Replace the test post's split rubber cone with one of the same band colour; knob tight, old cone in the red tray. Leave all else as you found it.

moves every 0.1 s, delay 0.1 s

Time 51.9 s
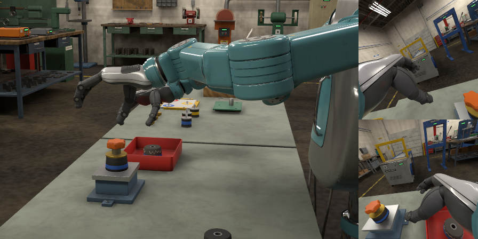C513 R470577579466561429410500544072t515503624i521590626m504590625e573562635 L457556515452585521588545516080t515501625i521405626m504406625e530523441

hold
hold
hold
hold
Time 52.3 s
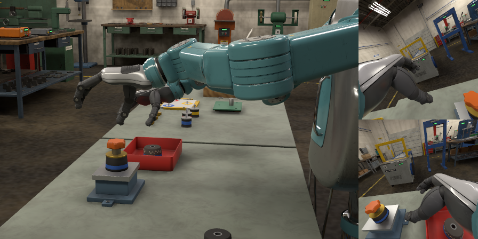C513 R470577579466561429410500544072t515503624i521590626m504590625e573562635 L457556515452585521588545516080t515501625i521405626m504406625e530523441

hold
hold
hold
hold
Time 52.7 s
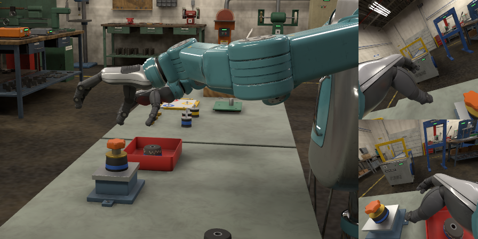C513 R470577579466561429410500544072t515503624i521590626m504590625e573562635 L457556515452586521588545516080t515501625i521405626m504406625e530523441

done
